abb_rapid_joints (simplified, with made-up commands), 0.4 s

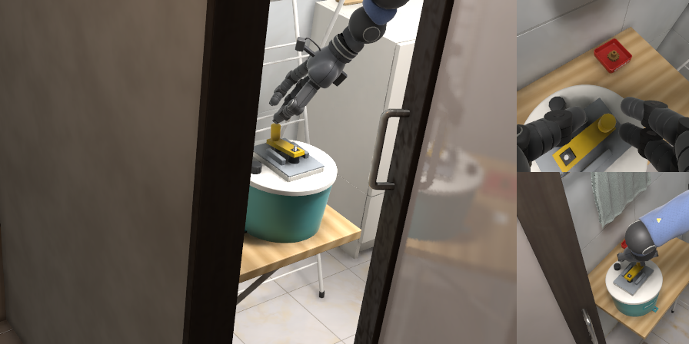R joints 129 36 -134 120 -71 -16 -74, 789 -326 269, 48 -32 -82, -50 -86 4, 36, tips 0 -30 176, 15 28 178, -15 29 178. Torso joints 633. Base. Camera 1646 1129 1083, -42 -75 -50, -89 44 10
MoveAbsJ [128.8,36.4,-133.7,120.2,-71.4,-16.0,-74.0], v10, fine, tool0;
g_MoveTo 36.1;
Set_thumb [0.0,-30.1,176.3];
Set_index [15.2,28.4,178.0];
Set_middle [-15.2,28.7,177.8];
Set_torso [633.4];
Set_base [0.0,0.0,0.0];

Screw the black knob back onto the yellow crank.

MoveAbsJ [123.7,44.8,-125.9,121.9,-62.8,-24.6,-110.7], v150, fine, tool0;
g_MoveTo 35.7;
Set_thumb [0.0,-30.2,176.3];
Set_index [15.2,28.2,178.0];
Set_middle [-15.2,28.8,177.7];
Set_base [0.0,0.1,0.0];
